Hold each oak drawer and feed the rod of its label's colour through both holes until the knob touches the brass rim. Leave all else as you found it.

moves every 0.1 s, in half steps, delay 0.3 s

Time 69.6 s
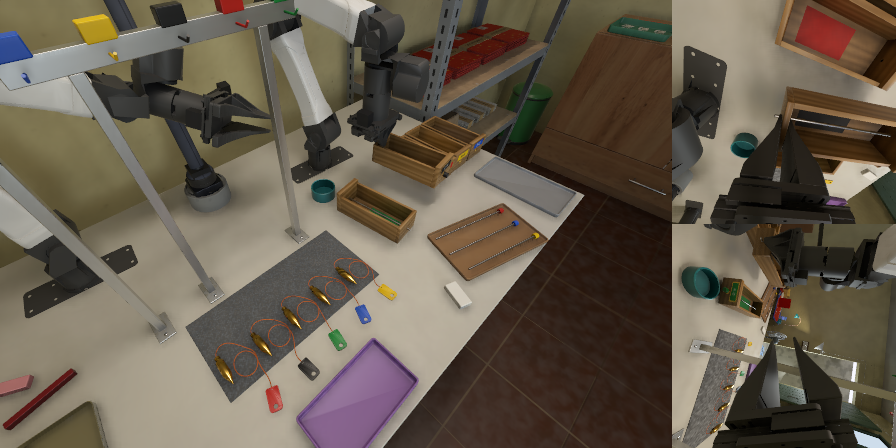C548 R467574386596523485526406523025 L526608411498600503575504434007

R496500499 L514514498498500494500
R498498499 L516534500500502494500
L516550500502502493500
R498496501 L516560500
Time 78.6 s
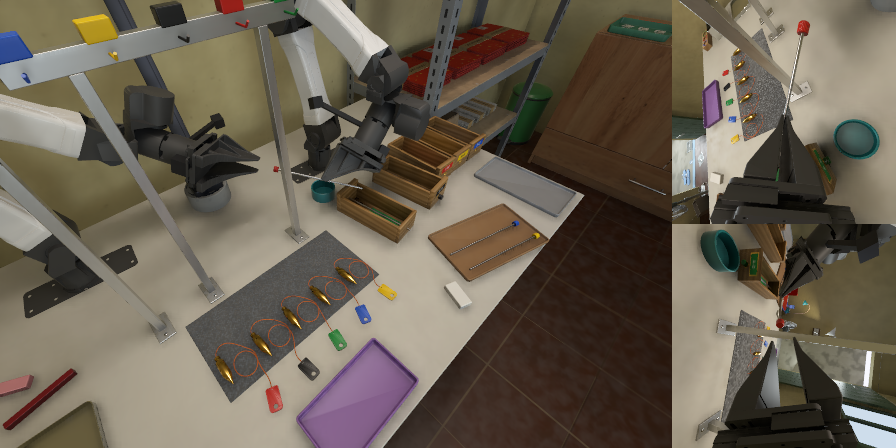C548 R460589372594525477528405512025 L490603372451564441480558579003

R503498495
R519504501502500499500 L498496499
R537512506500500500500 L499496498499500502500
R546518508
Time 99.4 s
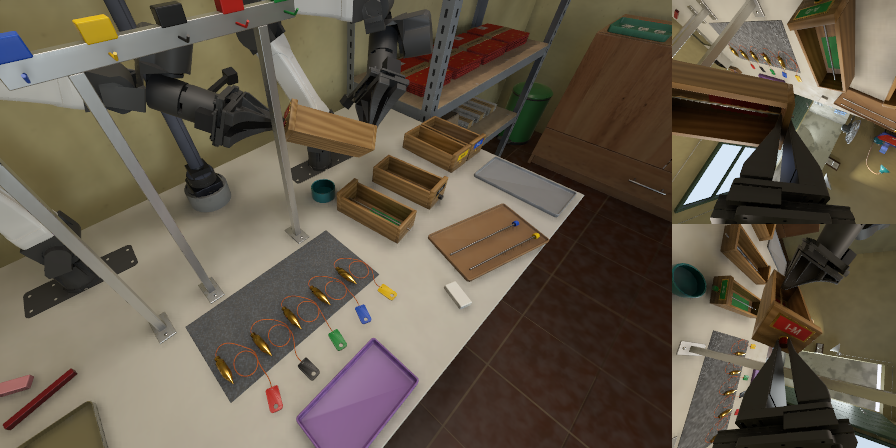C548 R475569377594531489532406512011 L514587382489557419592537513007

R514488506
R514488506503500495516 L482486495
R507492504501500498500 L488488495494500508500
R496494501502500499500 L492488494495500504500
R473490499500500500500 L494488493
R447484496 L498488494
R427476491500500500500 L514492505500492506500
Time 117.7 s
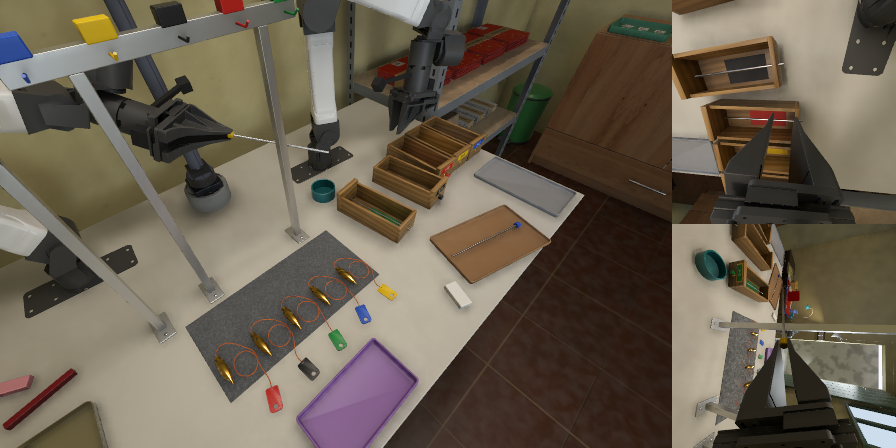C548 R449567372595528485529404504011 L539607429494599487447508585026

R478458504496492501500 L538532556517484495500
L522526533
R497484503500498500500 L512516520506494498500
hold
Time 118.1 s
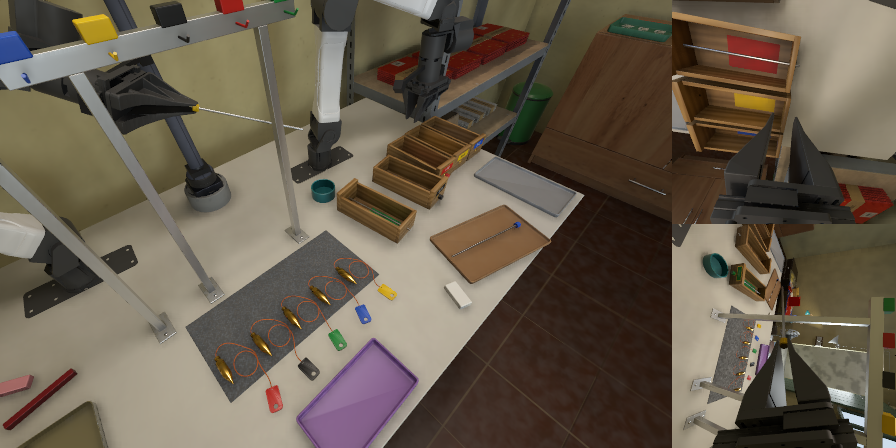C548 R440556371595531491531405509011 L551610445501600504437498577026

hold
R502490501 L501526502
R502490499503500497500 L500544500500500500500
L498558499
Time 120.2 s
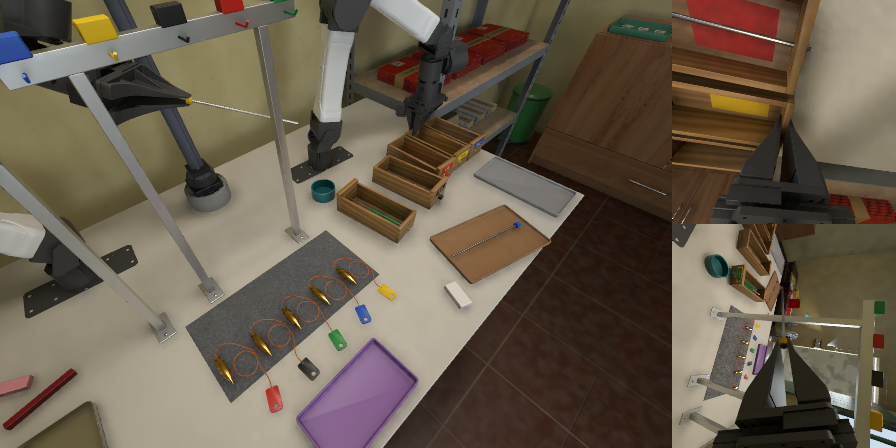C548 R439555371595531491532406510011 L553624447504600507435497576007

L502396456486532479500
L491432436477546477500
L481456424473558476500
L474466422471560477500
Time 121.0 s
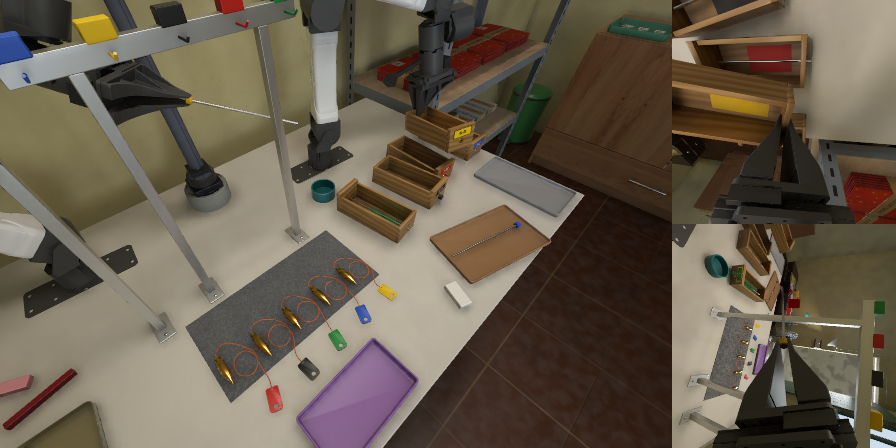C548 R439555371595531491532406510011 L551603434518598488468517593007

L465474418470562475500
L463476419468560476500
L461476419468562476500
L459476418468560476500
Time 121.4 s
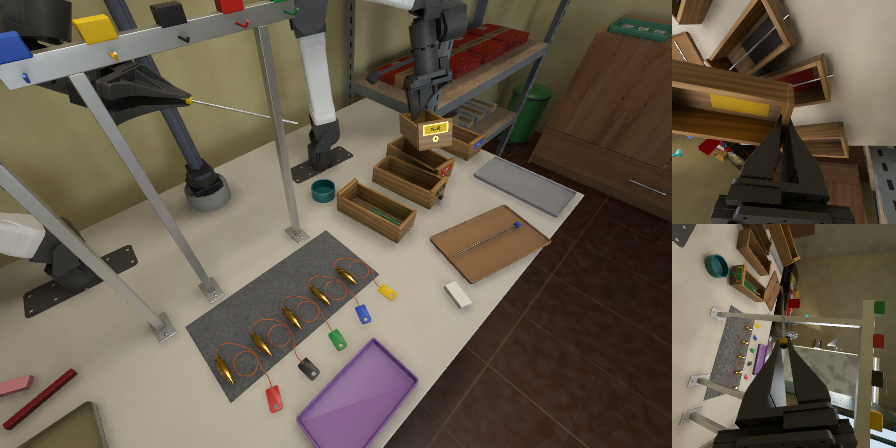C548 R439555371595531491532406510011 L546599422522592466506533594007

L458474416468562476500
L456474417468560476500
L455474419466560476500
L453474422466558476500
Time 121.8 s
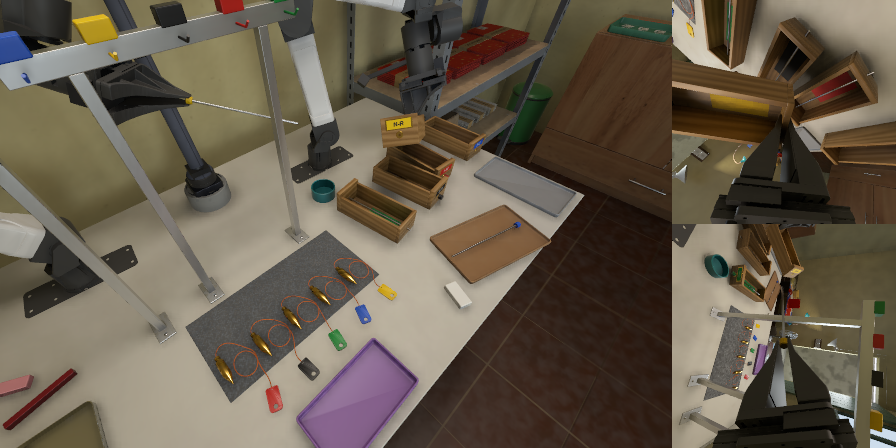C548 R439555371595531491532406510011 L541597412519583448539542582007

L454476423466558476500
L455476427469556477500
L457478435472550481500
L459480443475544484500
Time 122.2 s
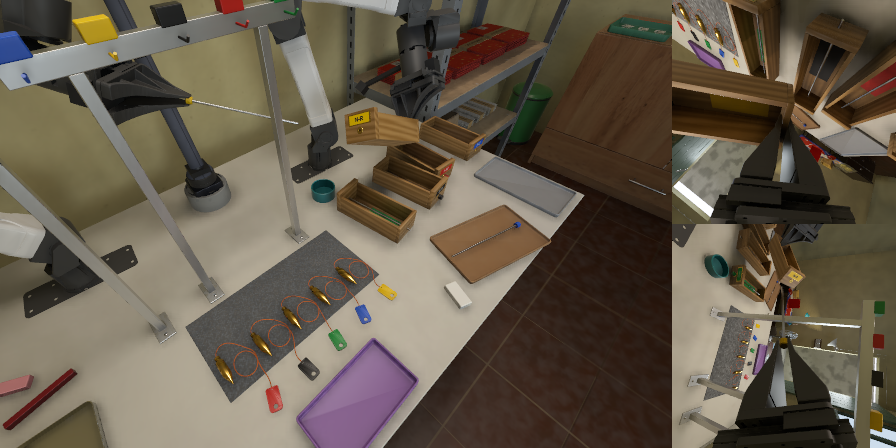C548 R439555371595531491532406510011 L535593398509570430573544553007

L456480452478532489500
L452478461481522493500
L459480472
L470484483490506503500
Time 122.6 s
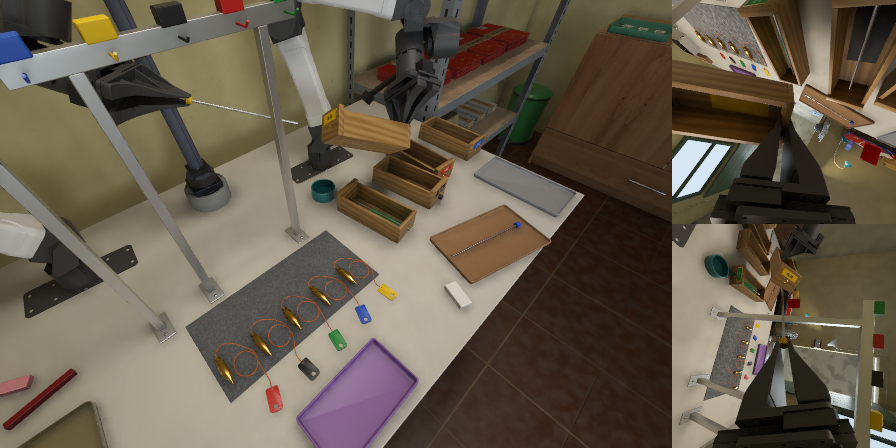C548 R439555371595531491532406510011 L530591389495561421590538524007

hold
L485490490493502506500
hold
hold
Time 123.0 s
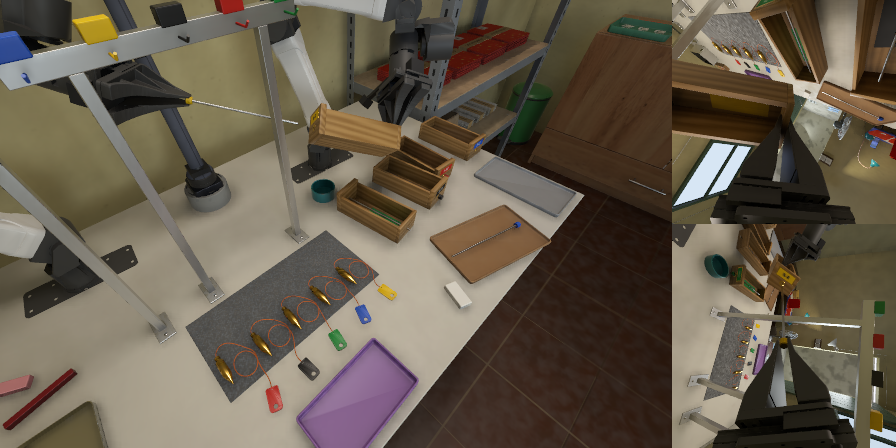C548 R439555371595531491532406510011 L526590386492558419592535516007

L486490494
L480490495495500505500
L474488495
L469486494495498505500
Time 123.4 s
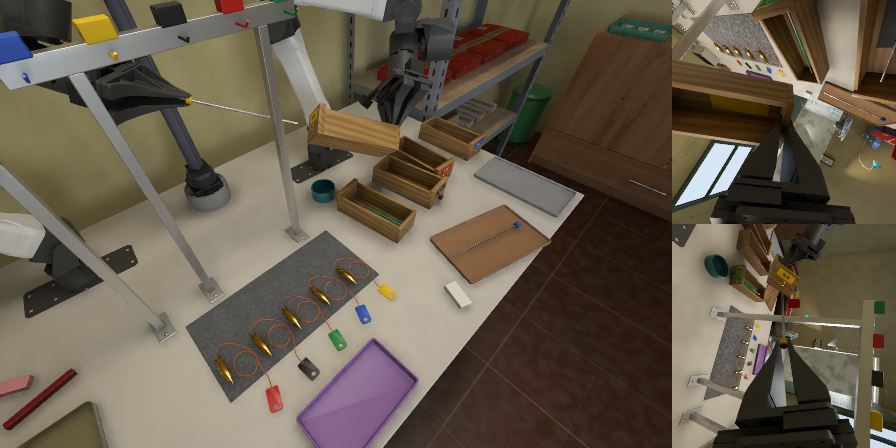C548 R439555371595531491532406510011 L526590386492558419592535516007

L467486493496498507500
L467486493
hold
hold
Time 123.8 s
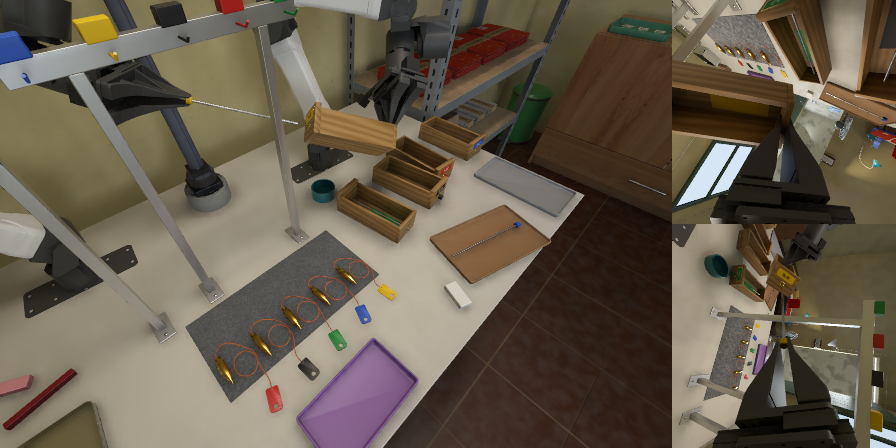C548 R439555371595531491532406510011 L524589386492558419593534516007

L484494496
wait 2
L486494495495500505500
L486492494497500503500
L481492493
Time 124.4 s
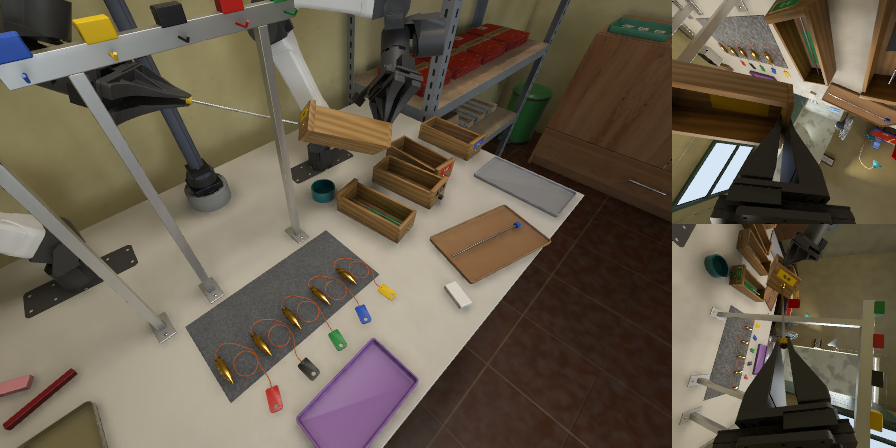C548 R439555371595531491532406510011 L521588386492558419592535516007

L481490493
L486486494497498503500
L490482492496498501500
L488490493
L486498495497500503500
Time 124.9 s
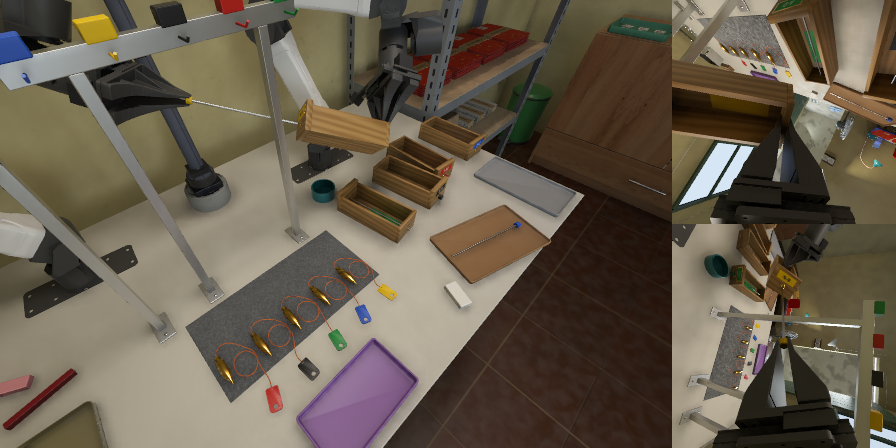C548 R439555371595531491532406510011 L520587385492558419593534516007

L487498499
L488494503497498505500
L490492503
L490490501498498507500
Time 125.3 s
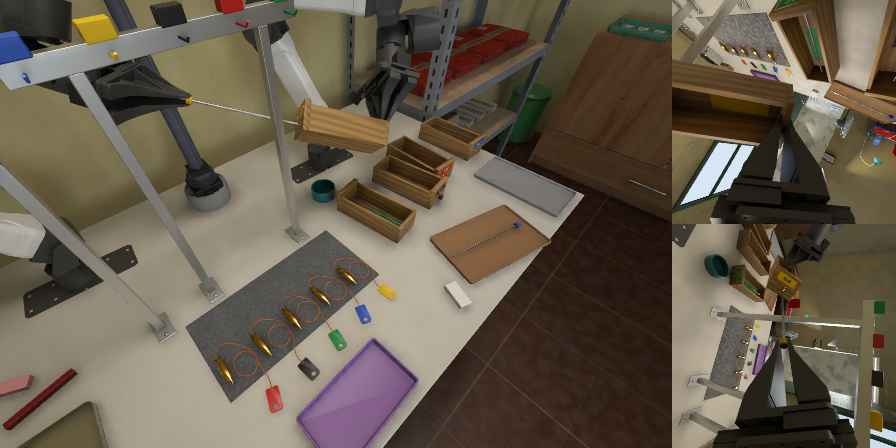C548 R439555371595531491532406510011 L520587385493558419593533516007

L484490496498500507500
L478492494
L478492494
hold
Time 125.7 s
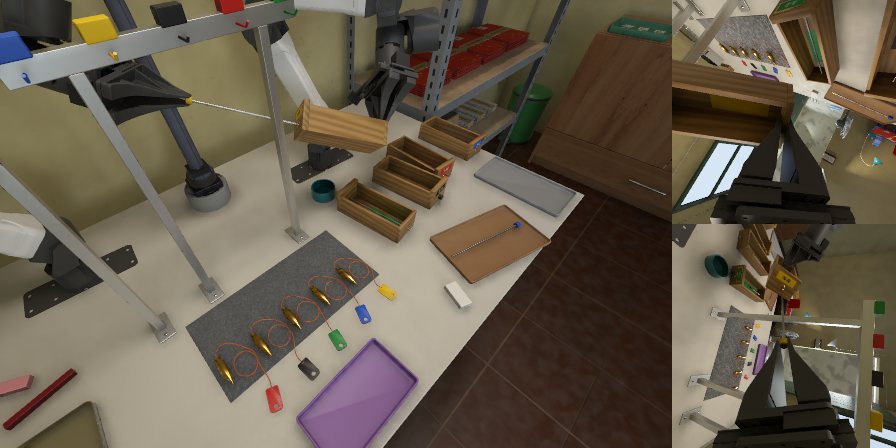C548 R439555371595531491532406510011 L519587385493558419593533516007

L484496496496500507500
hold
hold
R499496498501500496500 L488494495
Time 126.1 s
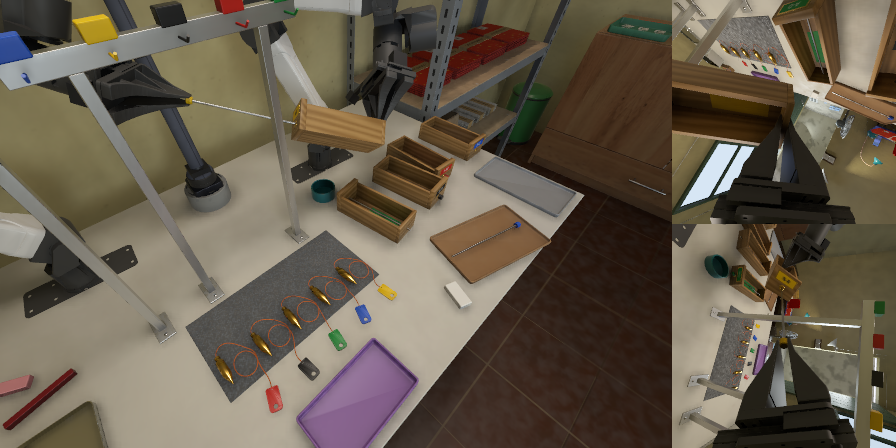C548 R439555371595531491532406510011 L518586385494558419593533516007

R499502498500502492500 L490494494494500508500
R507506496 L490492494
R515508496498502494500
R518506497497502497500
R518506499
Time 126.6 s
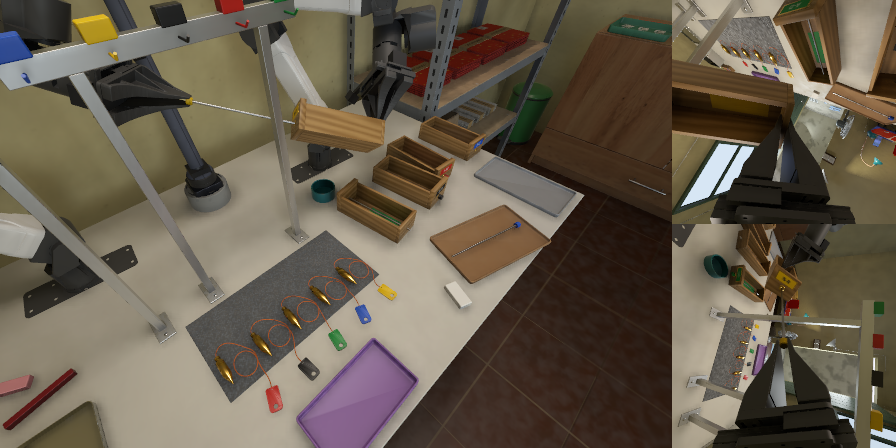C548 R439556371595529491530405510011 L518586385494558419593533516007

hold
hold
hold
R519506503
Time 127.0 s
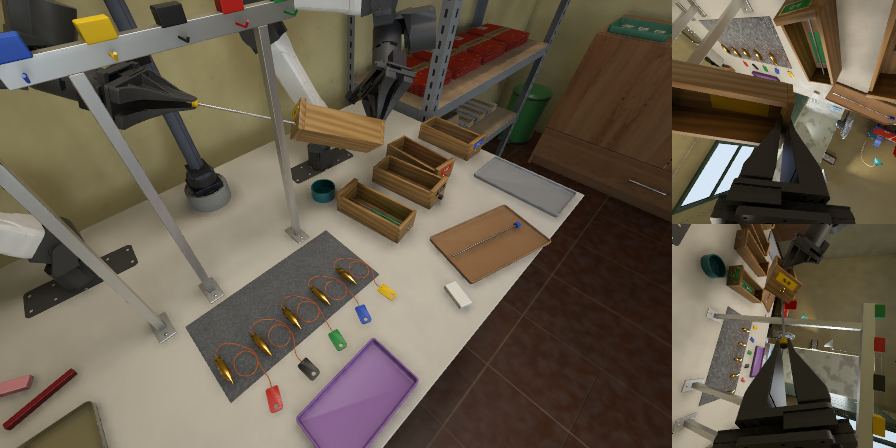C548 R441557372596528491529405511011 L518586385494558419593533516007

R536512509
R558520515500502500500
R576526519
R591524521501500498500
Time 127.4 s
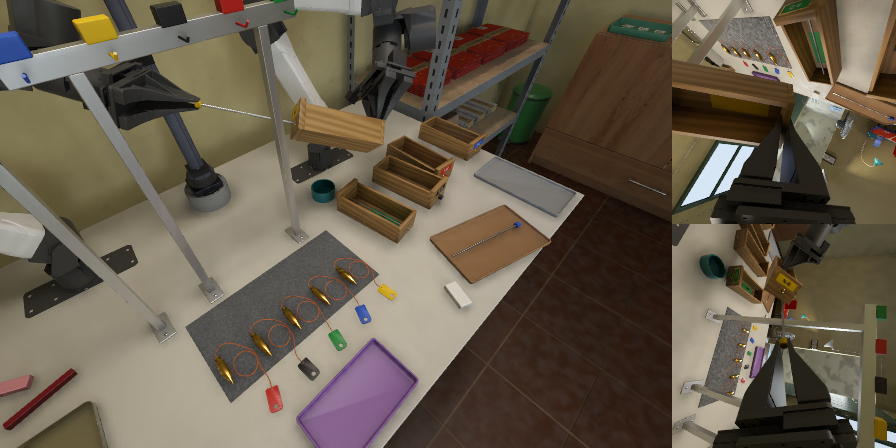C548 R444557372595528491529405512011 L518586385494558419593533516007

R597518521501500496500
R599518520
R595518520
R581512517
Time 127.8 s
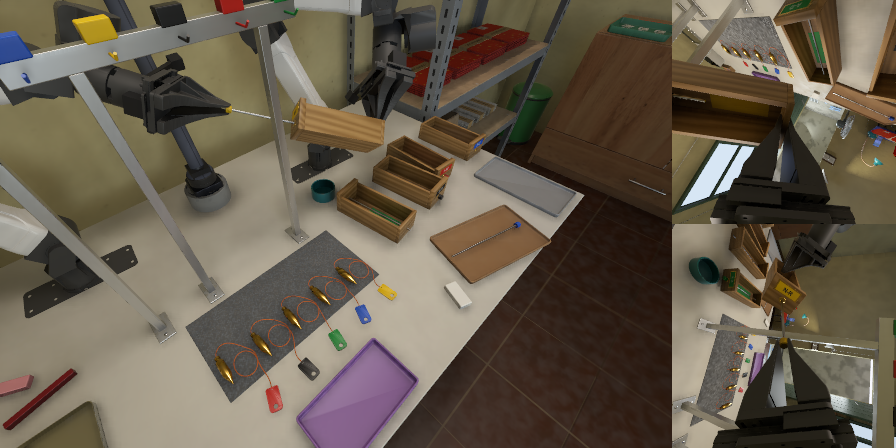C548 R455561375595528490529405512011 L518586385493558419593533516007

R562504514
R538498510
R522492506
hold
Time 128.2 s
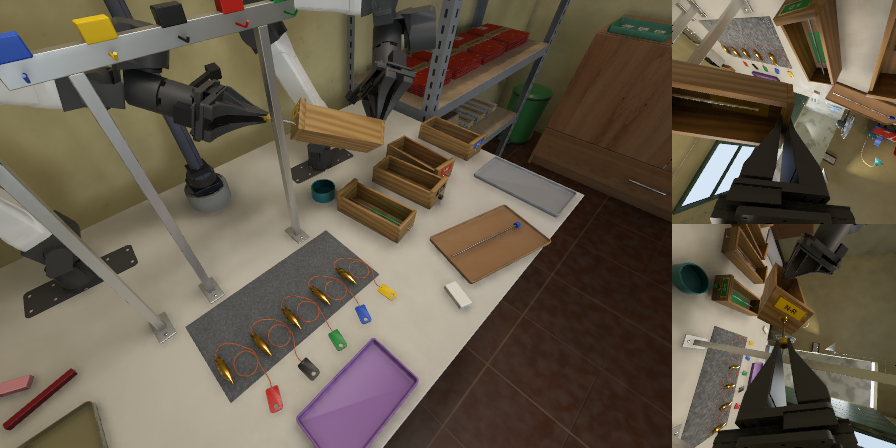C548 R469566377595528489529405512011 L518586385494558419593533516007

hold
R505490503 L485490490493502506500
R502492501 L480488487491504507500
R502492501501500498500 L476488490493502506500
L473490493495500505500
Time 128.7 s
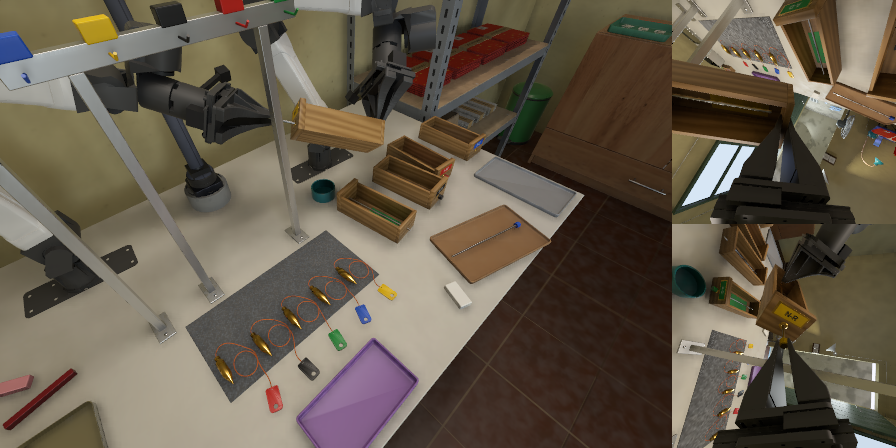C548 R472567378595528489529405512011 L518586385493558419593533516007

L472490495
L472492495498500509500
L478494494497502511500
L480494489495502512500
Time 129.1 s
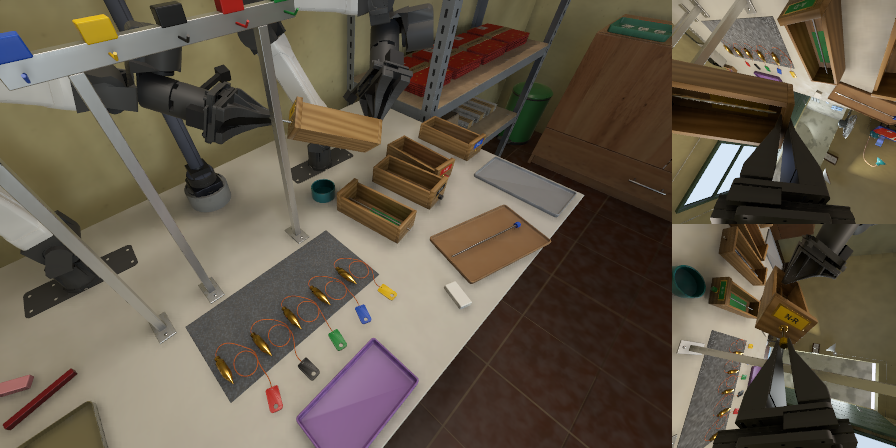C548 R472567378595528489529405512011 L516585385493558419593533515007

L481494493493500512500
L482492495493498512500
L483488498494496510500
L483486498496496507500
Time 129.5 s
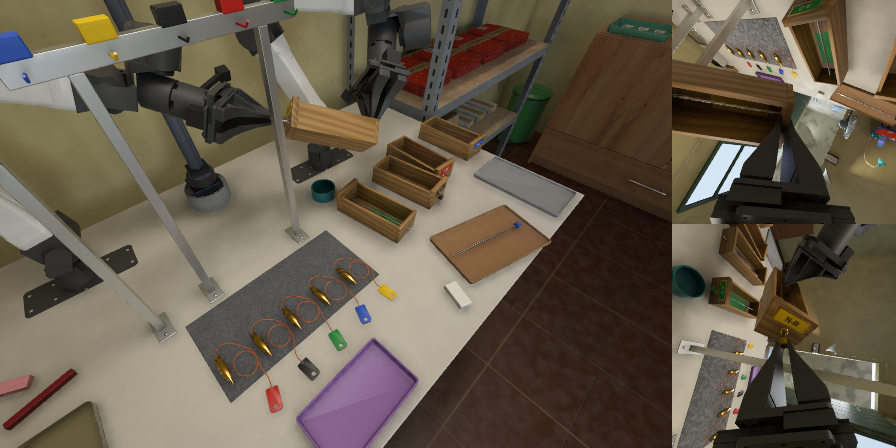C548 R472567378595528489529405512011 L515585384492558419593533515007

L479482493494500508500
L476482488492504510500
L473488487492504515500
L470492488493504519500
L469494492495502518500
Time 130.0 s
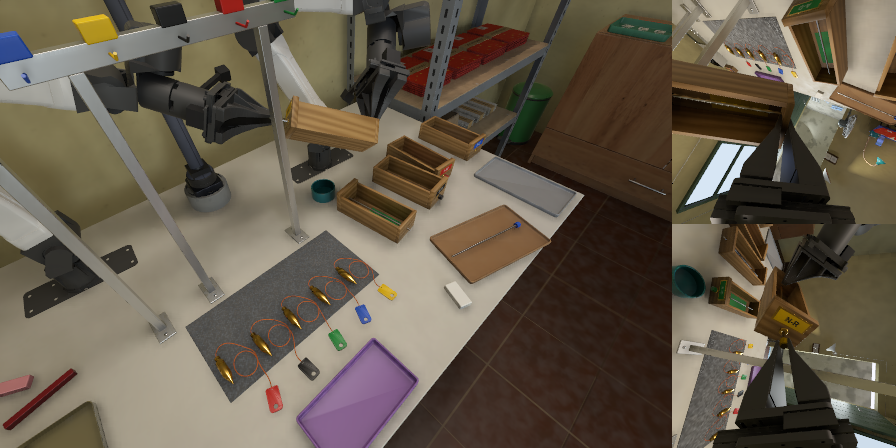C548 R472567378595528489529405512011 L515585384493558419593533515007

L467492494496500516500
hold
hold
L475494490494504514500
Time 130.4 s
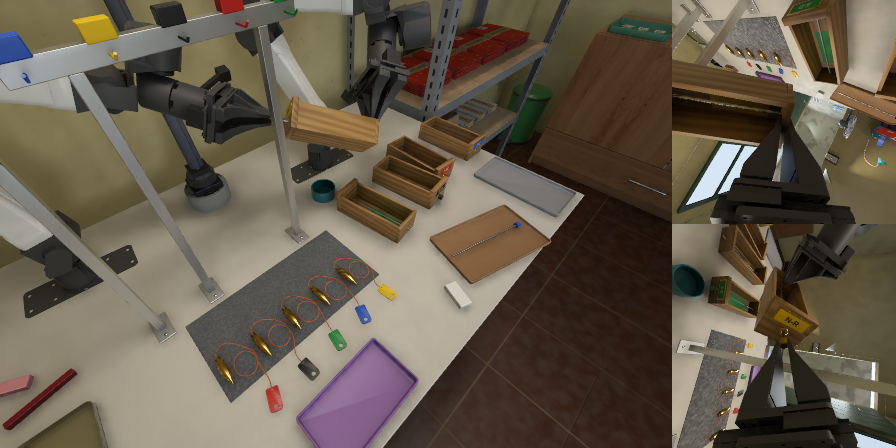C548 R472567377595528489529405512011 L515585384493558419593533515007

L482496486493506512500
L483496490495504512500
L482496497495498512500
L483490498496498509500
L482484495496500507500
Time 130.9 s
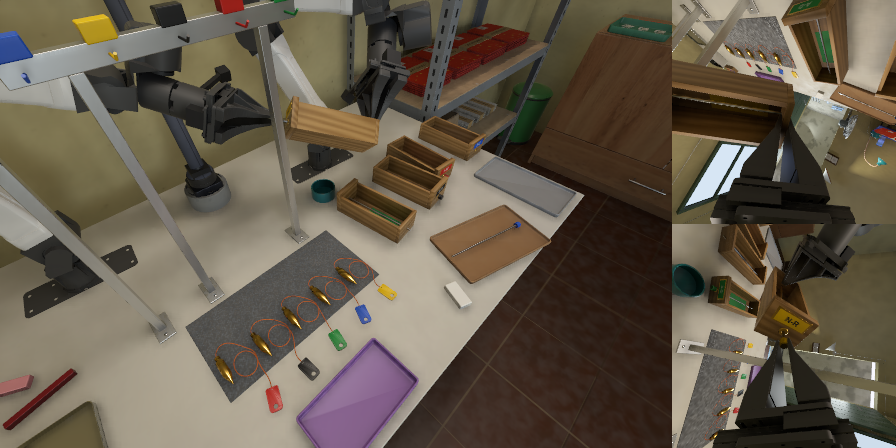C548 R472567377595528489529405512011 L515585384492558419593533514007

L479486491492502510500
L476490488492504515500
L474490489492502515500
L473490493492500515500
L474484497493498512500
L475480499494496510500
L471478493493500512500
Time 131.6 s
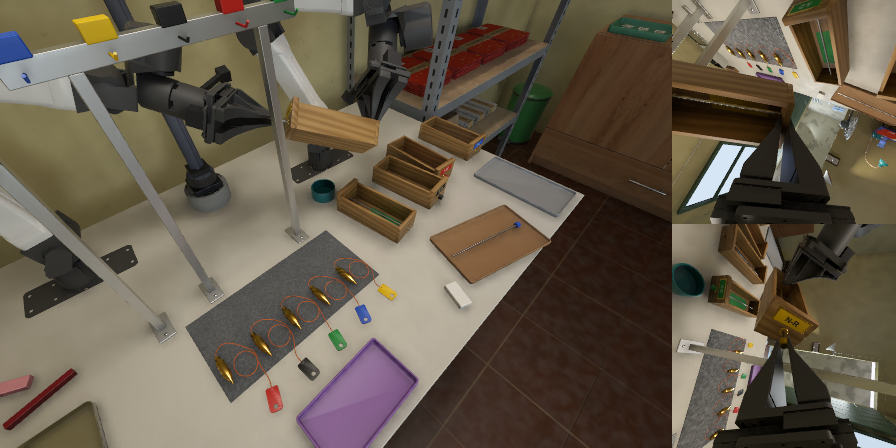C548 R472567377595528489529405512011 L515585383492558419593533514007

L468478488492504515500
hold
hold
hold
L483490490
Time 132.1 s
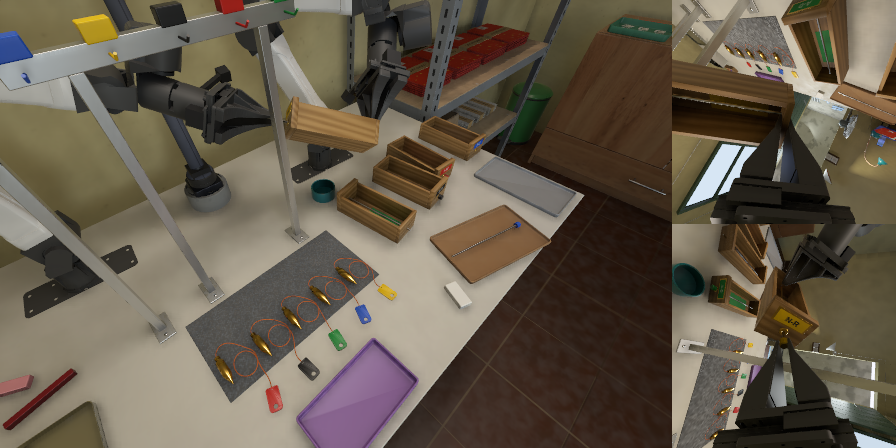C548 R472567377595528489529405512011 L515585383493558419593533515007

L493498491491504513500
L490498492
L481494493492502510500
L475492492
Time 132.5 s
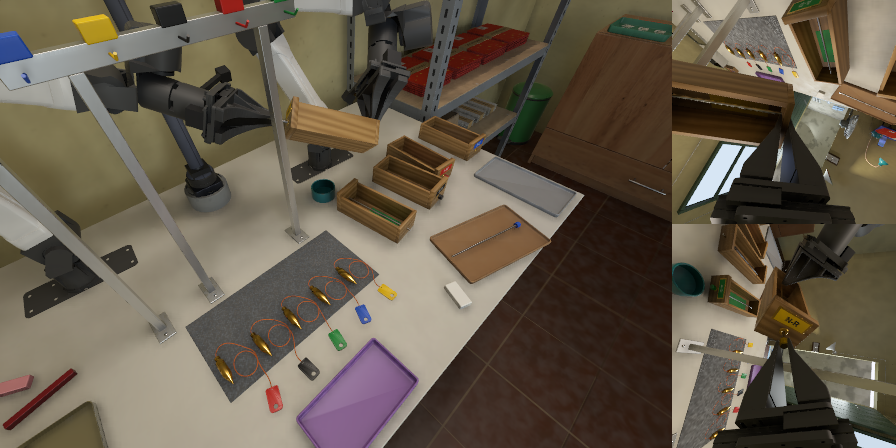C548 R472567377595528489529405512011 L515585383492557419593533514007

L475490490493502512500
L480492495495500512500
L483494498496498509500
L482490497498498507500
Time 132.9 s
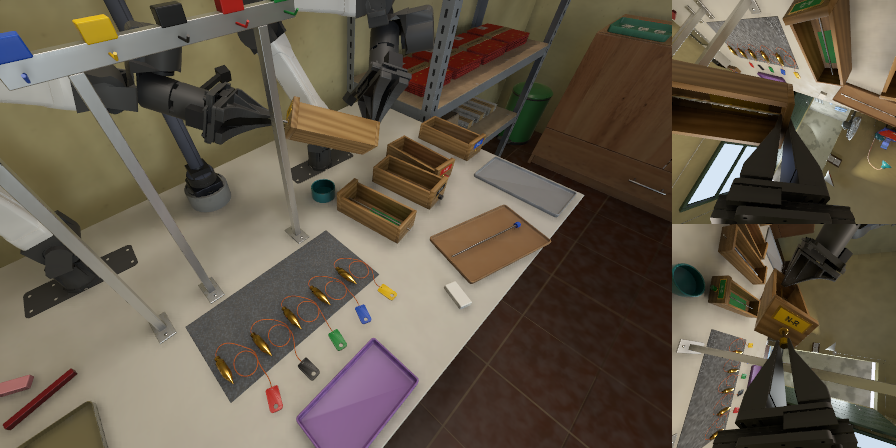C548 R472567377595528489529405512011 L515586383490557418593534513007

L482482495495500505500
L482482488494502508500
L481484484492504510500
L478488487491502513500
L476492494492498515500
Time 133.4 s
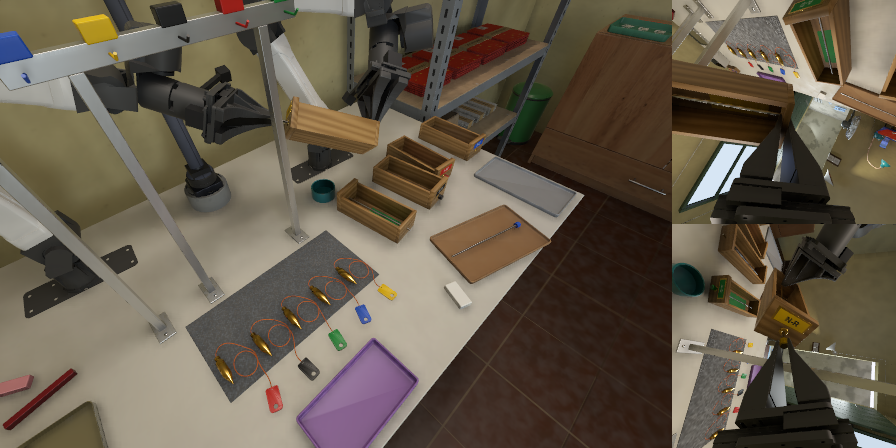C548 R472567377595528489529405512011 L515586383491557418593533513007

L479488500495496512500
L479482500496496509500
L478482494494500510500
L478482487493502512500
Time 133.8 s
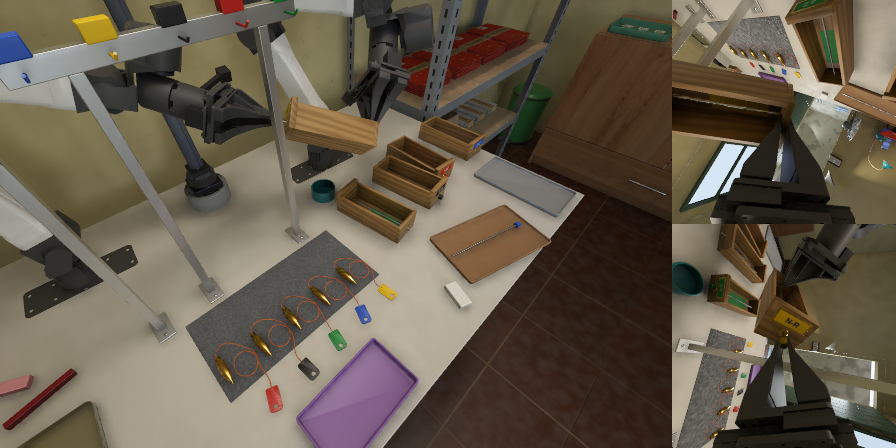C548 R472567377595528488529405512011 L514585382491557418593534513007

L480482487491502513500
hold
hold
R512492505501500498500 L483484490492502510500
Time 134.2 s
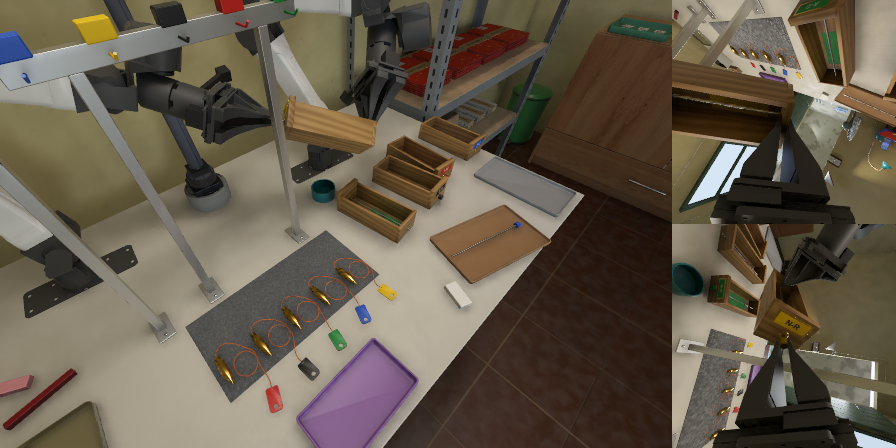C548 R472567377595528488529405512011 L513585382490557418593535512007

R521490507 L485488492
R525492508501500496500 L486488494494500508500
R525492508501500496500
hold
hold
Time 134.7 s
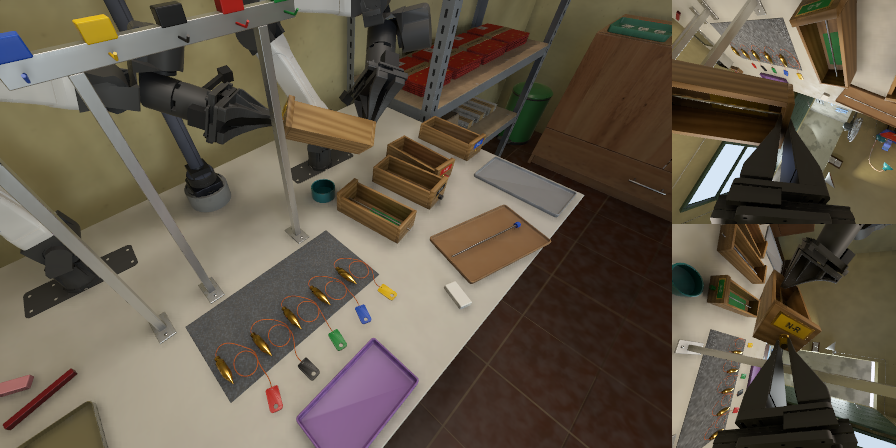C548 R474568377595528488529405512011 L513585382489557418593535512007

hold
R507492502501500498516 L488488493494500508500
R498494501 L494488493495500504500
R475492499500500500500
R448488493 L498490494
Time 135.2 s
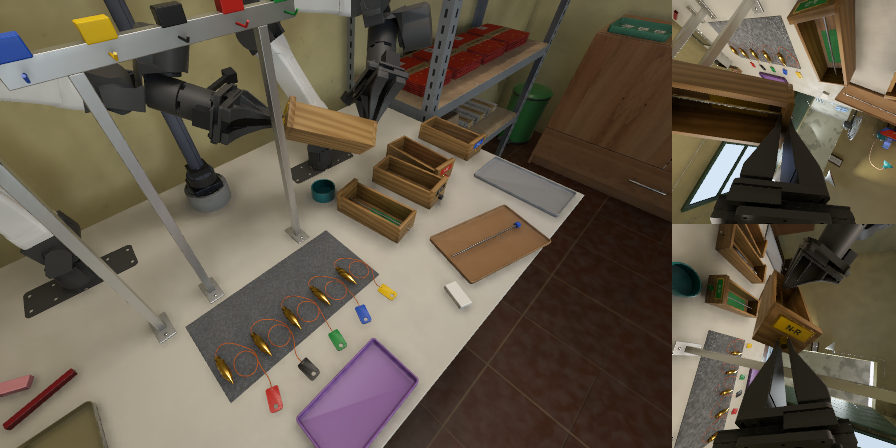C548 R475568377595528487529405513011 L514585382490557418593534512007

R428482487 L514494505500492506500
R423480484 L532500518505482511500
R429484484501500502500 L547504537514464519500
R440492487 L553506550519452524500
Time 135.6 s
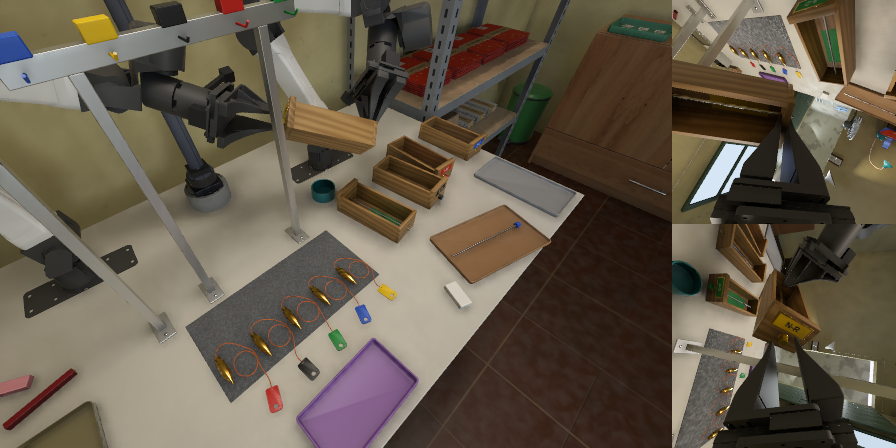C548 R472567377595528487529405513027 L514585382490557418593533512007

R461500492 L553508558522442527500
L550510561523440529500
L551510565522438527500
R493508496 L554508566523438525500
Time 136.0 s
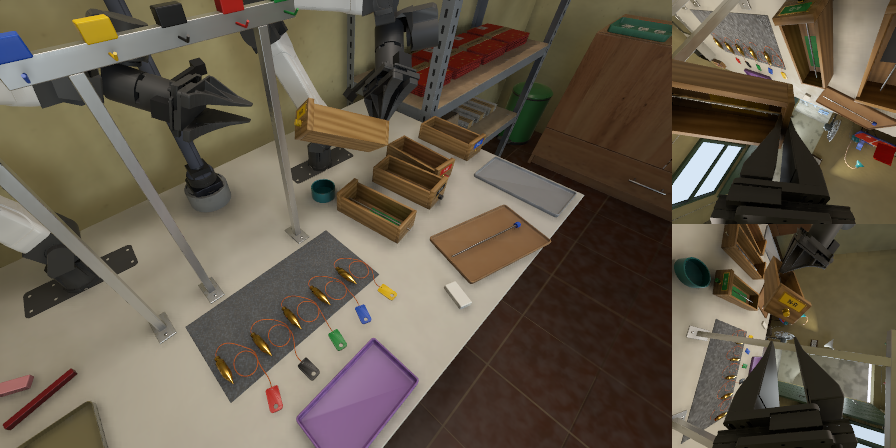C548 R459562376595528488529405512027 L522588389501564424586539534007

L555508570523436523500
L551510573521436523500
L549514574519436524500
L547514572520436526500
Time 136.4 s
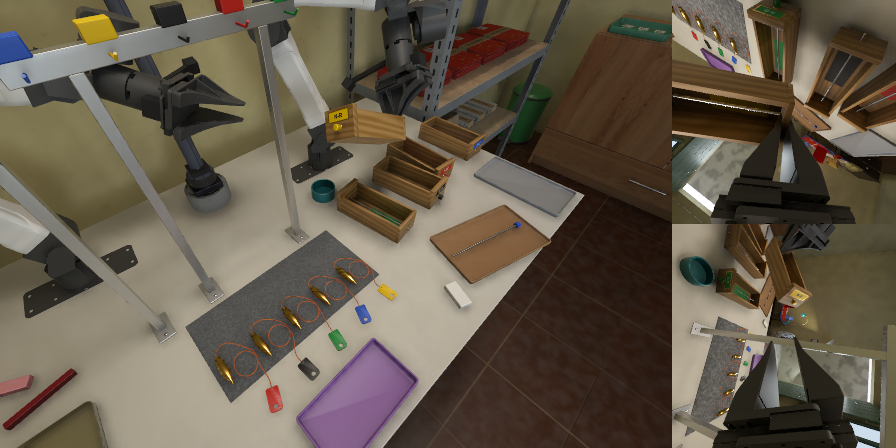C548 R458562375595528488529405512027 L530591401515577438561542567007

L547514572521436523500
L548512576521436523500
L549514580520436521500
L550516584520434521500
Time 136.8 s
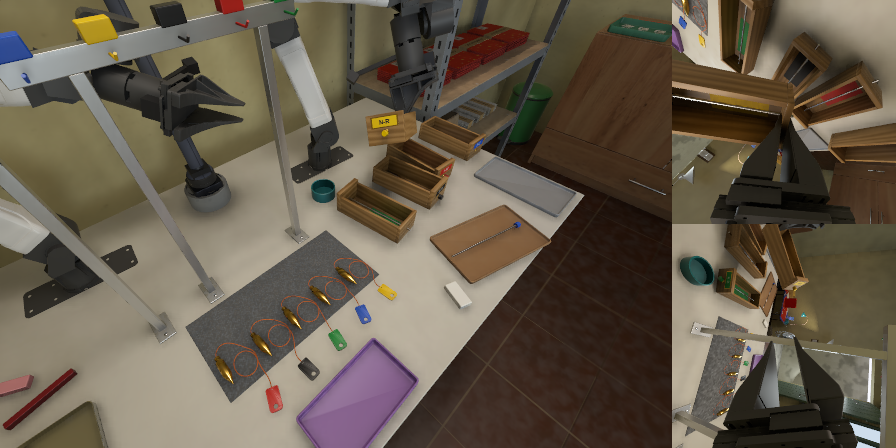C548 R458562375595528488529405512027 L537594412521586454532538587007

L548520584522434521500
L546520583522434521500
L542520578522436519500
L538516570520440519500
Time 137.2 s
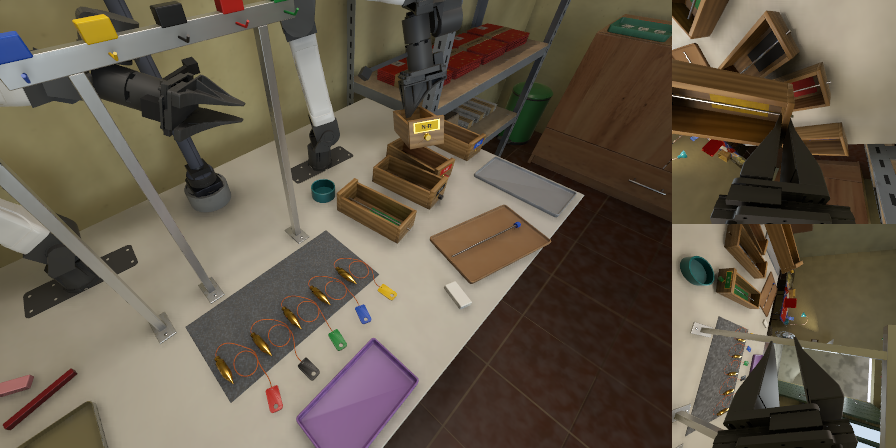C548 R458562375595528488529405512027 L544598427520595478488525596007

L536514563519446516500
L534514555516452512500
L524524541513462509500
L519530530508472506500
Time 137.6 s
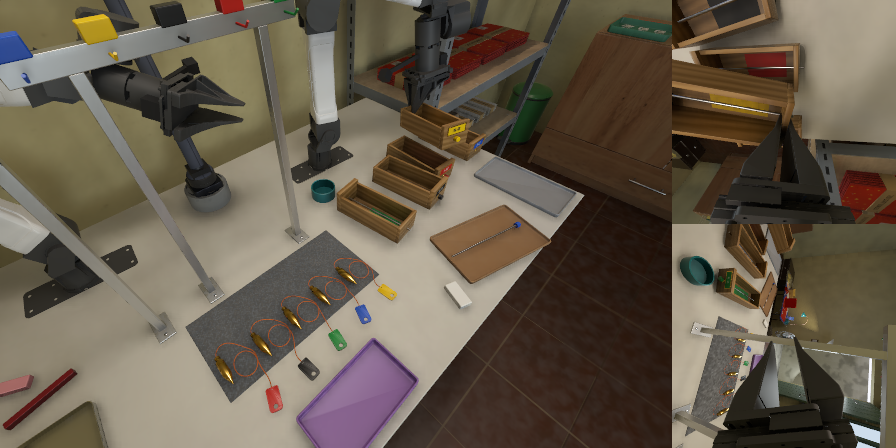C548 R458562375595528488529405512027 L549602441511599497452508588007

L515524517
hold
hold
hold
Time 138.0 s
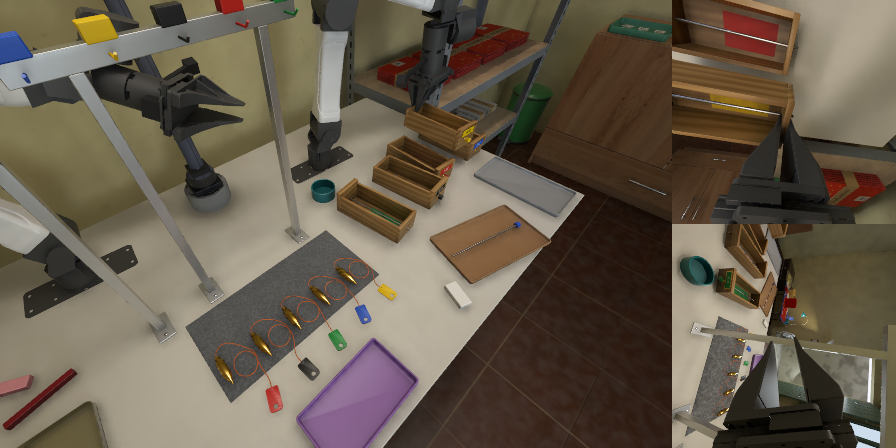C548 R458562375595528488529405512027 L552606447504600506436497577007

R498502499 L503520495
R500498500500500500500 L504538491496498499500
R500496500 L504554491
L506560492
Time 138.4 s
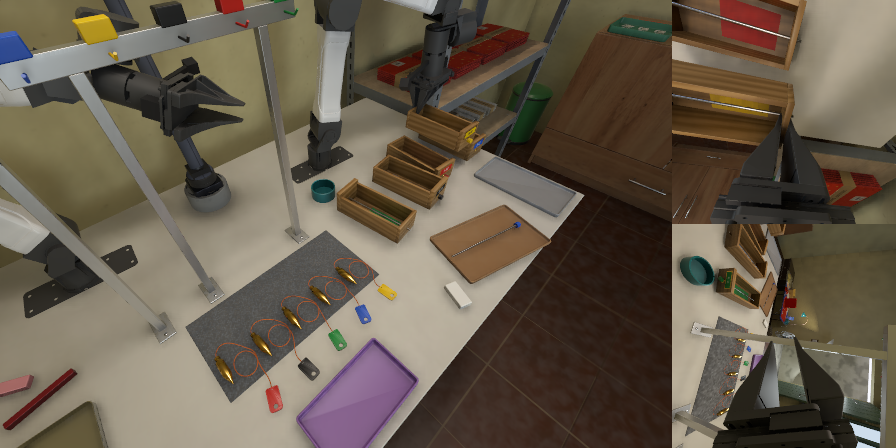C548 R458562375595528488529405512027 L553607448504600507435497576007

R499496502 L507562494
L505558496
L505550495
L505540495
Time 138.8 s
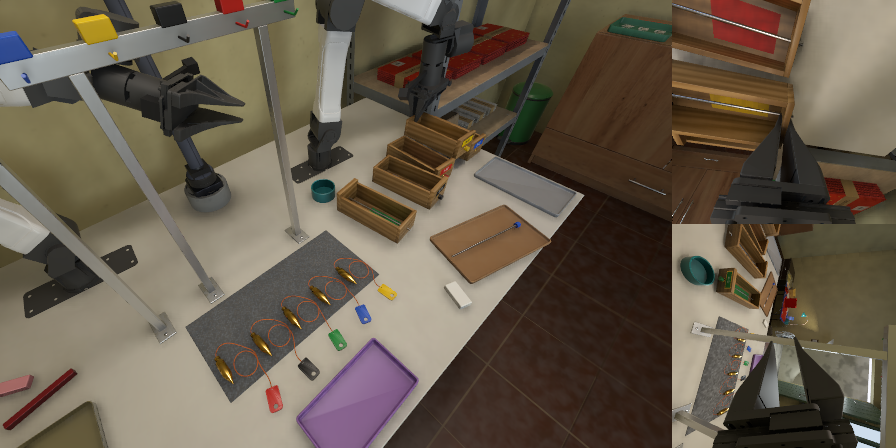C548 R458562375595528488529405512027 L553616447503600507434497575007

L505526495
L504514493496500499517
L503504495498500499500
L503500497
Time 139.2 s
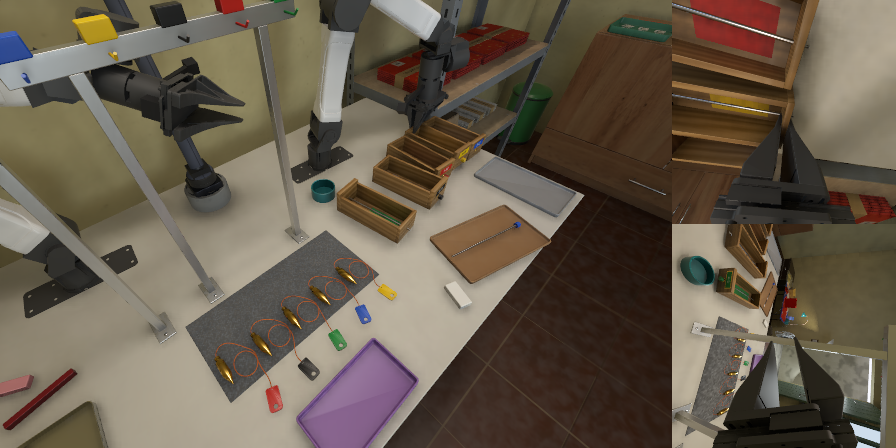C548 R458562375595528488529405512027 L553623448504600507434497575007

L503498497499500496500
L503498497
hold
hold
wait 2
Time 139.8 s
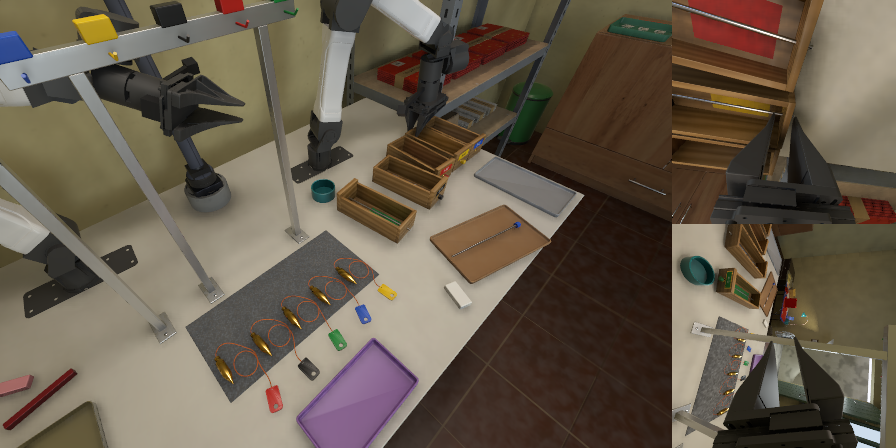C548 R458562375595528488529405512027 L554624448504600507434498575024

L503468497501504498500
L505438496503508497500
L508410492506516498500
L512404484508526498500
L514432467509542504500
L514468453510556508500
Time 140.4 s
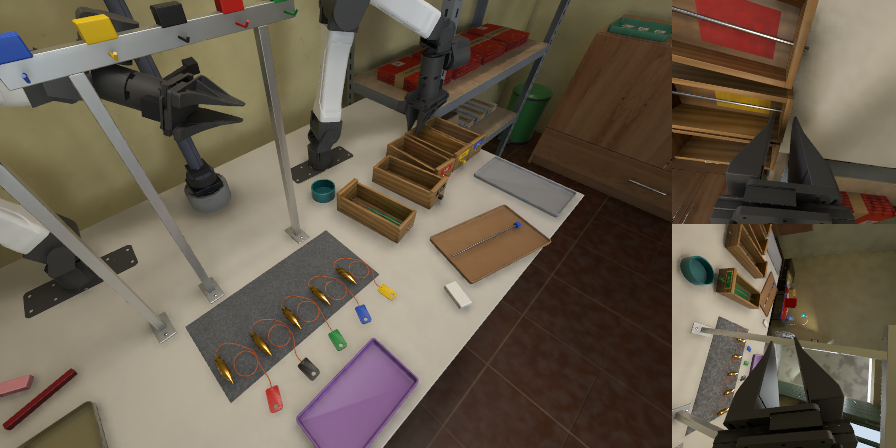C548 R458562375595528488529405512027 L554617447504600507437497577024

L516490444513566509500
L518498443513568509500
L519500443513570509500
L519502441513570509500
